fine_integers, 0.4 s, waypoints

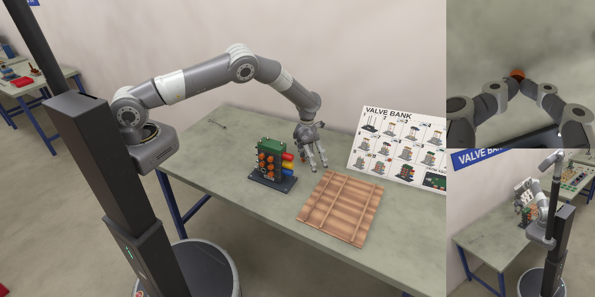R 630 -376 46, 0 0 -100, -49 -87 0, 0, tips 0 -14 176, 30 111 168, 0 9 178, -30 111 168. Base. Camera -344 -756 860, 60 55 -59, 60 -79 -12
63018,-37596,4605,30365,-8021,37,0,0,-1443,17589,3034,11090,16751,0,860,17844,-3034,11086,16754,0,0,0

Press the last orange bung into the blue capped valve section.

63198,-37647,12096,30363,-8028,31,0,0,1345,16006,3034,9809,17537,0,-3336,14944,-3034,9805,17539,9,0,5
